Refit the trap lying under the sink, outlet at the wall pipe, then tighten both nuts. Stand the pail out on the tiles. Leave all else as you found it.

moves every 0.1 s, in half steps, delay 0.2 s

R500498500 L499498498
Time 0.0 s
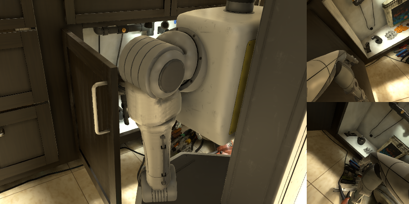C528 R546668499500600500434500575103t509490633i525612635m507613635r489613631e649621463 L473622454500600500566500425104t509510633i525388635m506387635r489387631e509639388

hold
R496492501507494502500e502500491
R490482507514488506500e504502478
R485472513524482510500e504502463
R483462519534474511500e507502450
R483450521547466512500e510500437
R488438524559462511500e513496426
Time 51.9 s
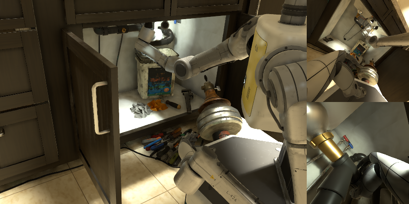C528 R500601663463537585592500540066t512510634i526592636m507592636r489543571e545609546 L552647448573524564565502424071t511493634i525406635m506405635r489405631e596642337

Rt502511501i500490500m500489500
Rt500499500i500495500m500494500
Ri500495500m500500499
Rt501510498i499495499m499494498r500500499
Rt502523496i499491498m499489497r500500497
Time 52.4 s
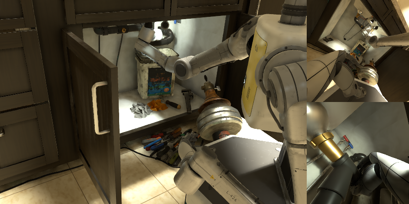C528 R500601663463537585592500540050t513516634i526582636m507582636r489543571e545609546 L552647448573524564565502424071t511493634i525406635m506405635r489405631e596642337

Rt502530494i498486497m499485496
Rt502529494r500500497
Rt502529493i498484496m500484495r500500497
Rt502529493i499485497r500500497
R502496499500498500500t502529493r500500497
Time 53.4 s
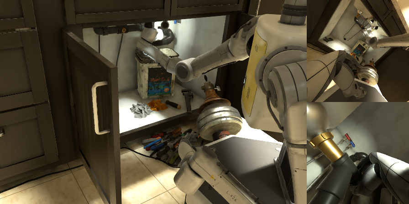C528 R500601663455538581587500548046t513518634i526580635m507581635r489544562e547611545 L552647448573524564565502424071t511493634i525406635m506405635r489405631e596642337

R510498506502446499500t501529493r499501499
R508498506502446499500t501529493r499502499e572524526
R508496506502446499500t501529493e586514540
R506496507500444500500t501529493m499485496e596502552
R506496507500444500500t501529493e605488562
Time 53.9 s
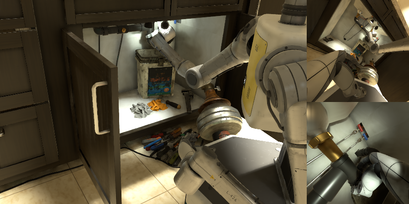C528 R501601664421537549553500585046t513518634i526580635m507581635r489547560e565621548 L552647448573524564565502424071t511493634i525406635m506405635r489405631e596642337

R504496507500444500500t501529493
R504498505501444498500t501529493
R502498506501444498500t501529493
R502498506499446498500t501528493
R504498505498452499500t501528493
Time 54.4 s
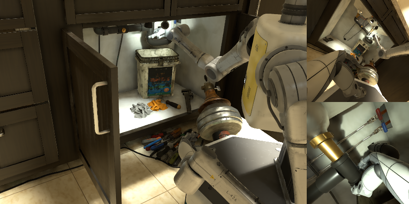C528 R501601664408537510511499599046t513519634i526581635m507581635r488547560e587615562 L552647448573524564565502424071t511493634i525406635m506405635r489405631e596642337

R503498503499464498500t501528493m499484495
R502498501500476500500t500528493
R502496499500486500500t500528493
Rt500527493i498483496m500483495
Rt500528493
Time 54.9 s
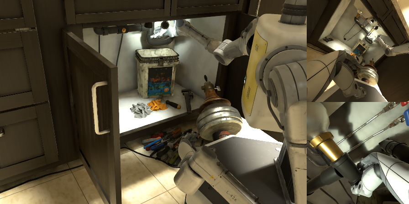C528 R501601665409537479477499597046t513519634i526581635m507582635r488547560e597597575 L552647448573524564565502424071t511493634i525406635m506405635r489405631e596642337

R501498496499500498500t500528493
Rt500528493
Rt500527493
R503498497499502498500t500514498i499492499m500491498
R503498495500506500500t500500501i500499500m500499500
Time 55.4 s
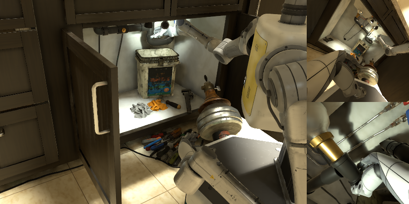C528 R501601665410537479477500597046t513519634i526581635m507582635r488547560e597596575 L552647448573524564565502424071t511493634i525406635m506405635r489405631e596642337

R503498495500514500500t500499500i500501500m500501500
R503498495500522500500
R502498493500532500500t500499500i500500499
R502500491498542501500t500499500m500500499
R499498490498550501500t499495499i500504500m500503499
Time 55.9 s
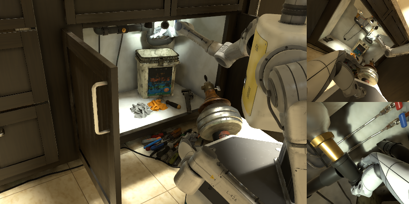C528 R501601664408538493492499600051t513517634i526584635m508585636r488547560e599603572 L552647448573524564565502424071t511493634i525406635m506405635r489405631e596642337

R499496490501554502500t499492499i499508500m499506499r500498505
R497496490501556502500t499493500i499510500m499508500r501497507
R497498490501554502500t499497500i500505500m499504500r501497507
R495498491500548500500i501500500r500499506
R496500493500540500500t500501500i500498500m500499500
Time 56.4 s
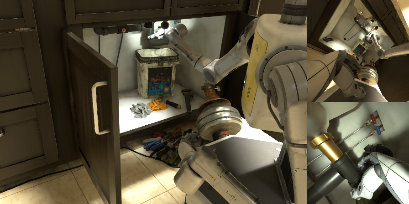C528 R501600664414537534537500593068t512509634i525594635m507593635r489544567e578620555 L552647448573524564565502424071t511493634i525406635m506405635r489405631e596642337

R495498495500528500500r500500503
R497498497500518500500
R499496496500512500500
R499498498
hold
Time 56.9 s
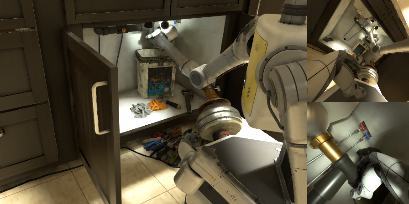C528 R501601663424538552557500582066t512510634i525592635m507592635r489544571e566621549 L552647448573524564565502424071t511493634i525406635m506405635r489405631e596642337

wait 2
Rt501504500i500496500m500497500
Rt501508500i500492500m500493500
Rt502510500i500490500m500490500
Rt502510500i500490500m500489500
Rt500503500i500499500m500499500
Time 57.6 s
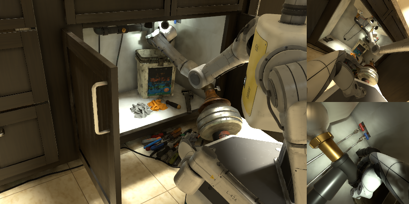C528 R501601664425538554558500581055t513515634i525586635m507587635r489544571e564621548 L552647448573524564565502424071t511493634i525406635m506405635r489405631e596642337

Rt501513498i500496499m500496498r500500498
Rt502524495i499491498m500491496r500500497
Rt502527494i499488498m500488497r500500497
Rt502528494i499485498m500485497r500500497
Rt502528494r500500497
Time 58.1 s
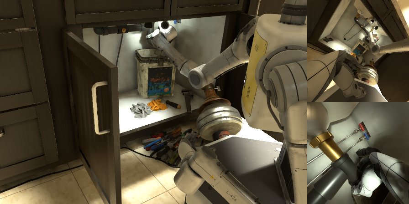C528 R500601663424538554558500582047t514520634i526582635m507583635r489544569e564621548 L552647448573524564565502424071t511493634i525406635m506405635r489405631e596642337

R502496499501498502500t502528493r500500497
R502496499502492501500t502529493r500501497
R502496501502484499500t502529493r500501497
R503496503500476500500t502529493r500501497
R504496505500466500500t502529493m499487496r500501497
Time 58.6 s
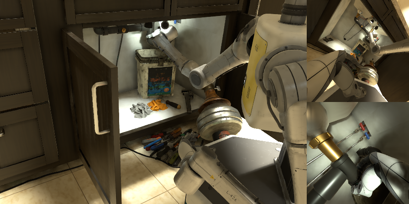C528 R501601664421537549553500585046t513519634i526581635m507582635r489545564e567621549 L552647448573524564565502424071t511493634i525406635m506405635r489405631e596642337

R504496507500458500500t503530492e585486551
R504498507502452499500t503530492i498487497r500501499
R504498505502450499500t503530493r500501499
R502498506499450498500t503529493
R502498506499450498500t502529493
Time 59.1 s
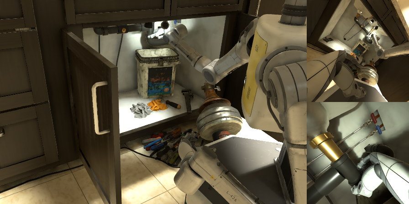C528 R501601664409537517519500598046t513519634i525581635m506582635r489546561e588616562 L552647448573524564565502424071t511493634i525406635m506405635r489405631e596642337

R502498506499454498500t502529493
R502500506500460500500t502529493
R501498504500470500500t502529493
R502498499499480498500t502529493m500488498
R501496498499486498500t502530492m500489498
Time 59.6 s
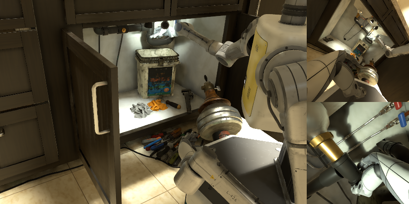C528 R501601665408537483482500598046t513519634i525581635m506581634r489546560e600597575 L552647448573524564565502424071t511493634i525406635m506405635r489405631e596642337

Rt502530492
Rt502530492
Rt502530492
Rt502530492
Rt502530492
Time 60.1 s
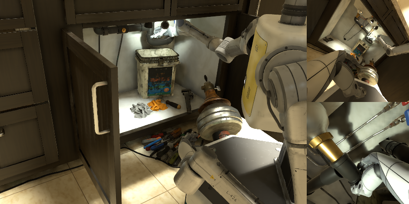C528 R501601665409537480478500598046t513519634i525581635m506581634r489546560e600595576 L552647448573524564565502424071t511493634i525406635m506405635r489405631e596642337

Rt502530492
R502496493t501530492
Rt501530492
Rt501529492
Rt501529493
Rt501529493
Rt500522495i500489498m500491498
Rt500507499i500496500m500497500
Rt500499500i499500500m500499500
Ri499500500m500501500
Rt500499500i500500499
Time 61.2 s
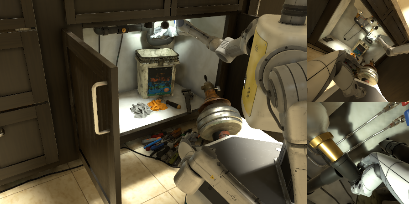C528 R501601665410537479478500598047t513519634i525583635m506583635r489546560e600595576 L552647448573524564565502424071t511493634i525406635m506405635r489405631e596642337

Rt500499500i501500500
Rt500497500i500502500m500502500
Rt499493499i500506500m500506500r500499503
Rt499491499i500511500m500511500r500499506
Rt498490500i501512501m500512501r500499507
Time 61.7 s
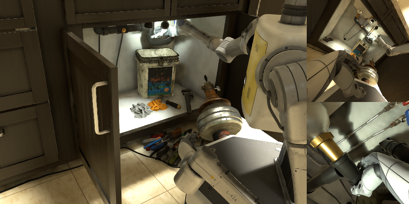C528 R501601664410537478477500597053t513517634i525587635m506586635r489546560e600595576 L552647448573524564565502424071t511493634i525406635m506405635r489405631e596642337

Ri501507500m501507500r500499506
Ri501501500m501501500r500499505
Ri500498500r500499504
Rr500499502
R504496499
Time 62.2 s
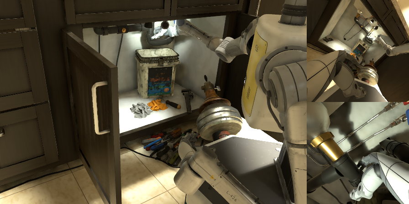C528 R501601664410537478476500597076t511505634i526598635m507598635r489544569e600595576 L552647448573524564565502424071t511493634i525406635m506405635r489405631e596642337

R518488503
R537482506502502499500
R555480503503512495500
R557486497503524489500
R538498481505534482500e559528481
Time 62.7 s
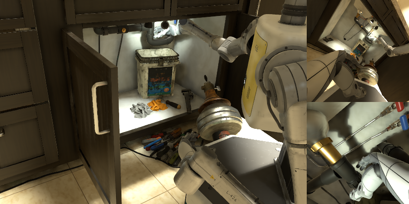C528 R508598665410539482480500598075t511505634i525597635m507597635r489544571e607595576 L552647448573524564565502424071t511493634i525406635m506405635r489405631e596642337

R514510467507542479500e519554470
R499516461509546479500
R499516465509548479500
R505514474507550481500
R514510484508552485500
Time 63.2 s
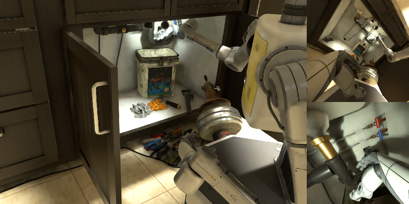C528 R513601660417554513513495599075t511505634i525597635m507597635r489544571e612605571 L552647448573524564565502424071t511493634i525406635m506405635r489405631e596642337

R529506498509554493500e451538472
R542500515509552504500e458528476
R555496534508550512500e464520481
R565490548509548518500e468510488
R569486555510544522500e472504495
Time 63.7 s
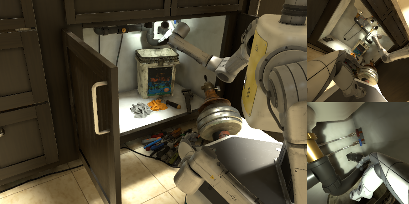C528 R522603662436556552556488582075t511505634i525596635m507597635r489544571e600617563 L552647448573524564565502424071t511493634i525406635m506405635r489405631e596642337

R566486557511540524500e473498499
R555488547508532521500
R538488533506524515500
R521492517504514507500
hold
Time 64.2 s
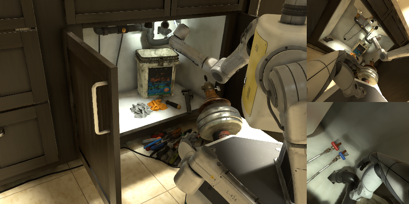C528 R539600676449541576582496558075t511505634i525596635m507597635r489544571e594617561 L552647448573524564565502424071t511493634i525406635m506405635r489405631e596642337

R502498499
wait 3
R500496500
R499496502
hold
hold
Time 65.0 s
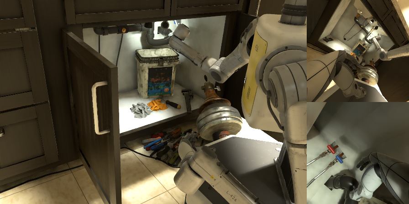C528 R541599678451539578584496554075t511505634i525596635m507597635r489544571e592617562 L552647448573524564565502424071t511493634i525406635m506405635r489405631e596642337

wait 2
Rt499497500i500505501m500502501r500499506
Rt499491500i500510501m499508501r499500525
Rt498487499i499510500m499513500r498528553
Rt498488499i499510499m499513500r498557553
Rr500566531
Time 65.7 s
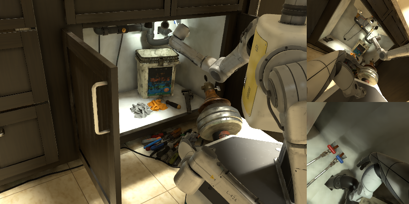C528 R541599678451539578584496554092t510497634i525606636m506604636r488545601e592617562 L552647448573524564565502424071t511493634i525406635m506405635r489405631e596642337

Rr501537507
Rr501518498
Rr501508499
R499498502t501506501i500494501m500497500r500499499
R494500510t501509501i500491501m500493500r500492500
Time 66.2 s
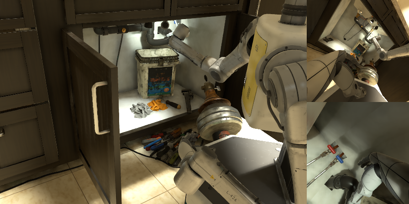C528 R541599678451539578584496554103t509490633i525612635m506612636r488611632e592617562 L552647448573524564565502424071t511493634i525406635m506405635r489405631e596642337

R488502518t502511500i500489500m500490499r500489500
R482504526501500498500t502510500i500490500m500490500r500490500
R478506533503500495500t502510500i500490500m500490500r500490500
R475506538505500495500t501505500i500496500m500489500r500496500
R475504536509500489500t501505500i500497500m500495500r500496500
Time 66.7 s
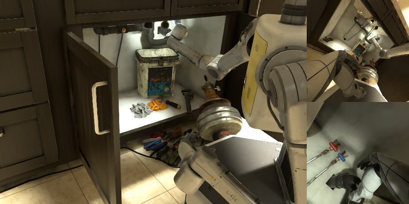C528 R537601683452539578584495554079t511503634i524598636m506601635r489598632e588614563 L552647448573524564565502424071t511493634i525406635m506405635r489405631e596642337

R476504532515500479500t500499500i500501500m501500500
R480502526517500472500t500508500i500496500m500499500
R484502519517500472500t500501500i501500500m500498500
R491500511516500477500t500503500i500499500m500499500
R493500506514500482500t500498500i500499500m500499500
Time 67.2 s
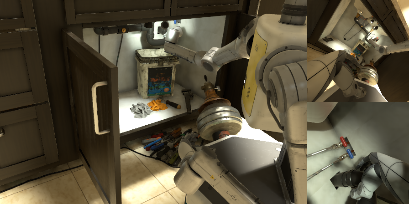C528 R531603692459538583582475552066t512511634i524593636m506594635r489593632e581606568 L552647448573524564565502424071t511493634i525406635m506405635r489405631e596642337

R497498503509498487500
Rm500499500
hold
hold
Rt501503500i500497500m500497500r500497500
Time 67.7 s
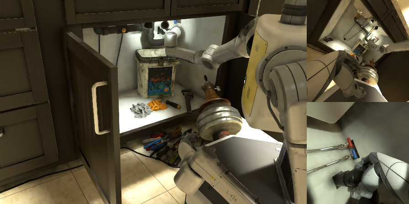C528 R530603694463536586577461550065t512510634i525591636m506592636r489593632e580603569 L552647448573524564565502424071t511493634i525406635m506405635r489405631e596642337

R500496500t501507500i500494500m500493500r500493500
Rt502510500i500491500m500490500r500490500
R502496499501502502500t500499500i500490500m500489500r500489500
R502496499497502505500t500503500i500498500m500499500r500494500
R499498498493500510500t501513499i500494499m500498499
R499498498487498520500t502525496i499489498m500496498
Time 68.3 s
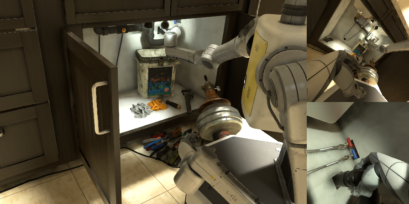C528 R530603694463536586579463549051t513515634i525582636m506582636r489580632e579603569 L552647448573524564565502424071t511493634i525406635m506405635r489405631e596642337

R502496499481500530500t502527494i499486497m500493498
R504494501475500538500t502528493i498482496m500489497
R504494501473500543500t502527493i498481496m500489498r500496500
R504494501471500545500t502527493e485492500
R504496501471500545500t502528493
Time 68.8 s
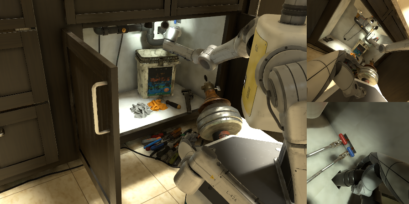C528 R530603694452539578584496554045t514520634i525582635m506582635r489579632e576603568 L552647448573524564565502424071t511493634i525406635m506405635r489405631e596642337

R506496500471500543500t502528493
R504496501471500543500t502529493i498483497
R504496501471500543500t502529493
R506496500469500544500t502529493
R506498500469502546500t502529492
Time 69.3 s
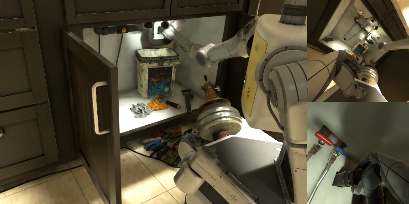C528 R530603694437535569577539550045t514520634i526581635m506581635r489576632e573601568 L552647448573524564565502424071t511493634i525406635m506405635r489405631e596642337

R506498500471502543500t502529492m500492498r500495499
R504498501473500539500t502529492
R504498501478500533500t502530492
R504496499484500523500t502531492i498486496r499493498
R504496499488502516500t502531492i498486497m500494498r499493498
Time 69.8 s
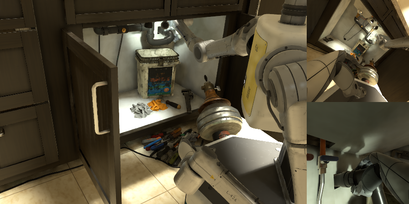C528 R530604694424524561552578535045t513518634i525579635m506580635r490580632e570595571 L552647448573524564565502424071t511493634i525406635m506405635r489405631e596642337

Rt502531492
Rt502531492i499487497r499493499
Rt502531492m501495499r499493499
Rt502531492
Rt502524495i499490498m500496499r499495499
R502494499501500498500t500508499i499497499m500498499r500498500
R501494498504500493500t500499500i499500500m499500500r500499500
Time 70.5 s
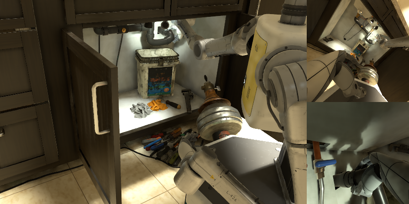C528 R530604694423521560547583531045t513518634i525580635m506580635r490582631e570593571 L552647448573524564565502424071t511493634i525406635m506405635r489405631e596642337

R501494498510502483500i500501500r500501500
R501492498516502475500t500499500m500501500
R501492496521500465500i500501500r500501500
R499494496527500457500t500498500i500502500m501503500r500503500e512522492
R497496497531500454500t499495500i500506500m500506500r500506500
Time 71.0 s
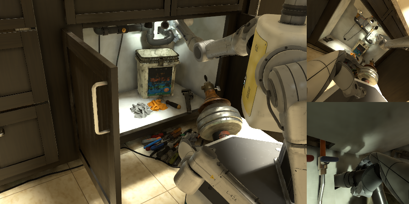C528 R531603694428529563561568539050t513515634i525583635m506582635r489583632e571596570 L552647448573524564565502424071t511493634i525406635m506405635r489405631e596642337

R497498497532500452500t499492500i500510500m500509500r500509500
R497498497532500452500t499494500i500508500m500507500
R497496497532500452500t500499500i500503500r499503500
R497496497533500454500
R496498495533500454500
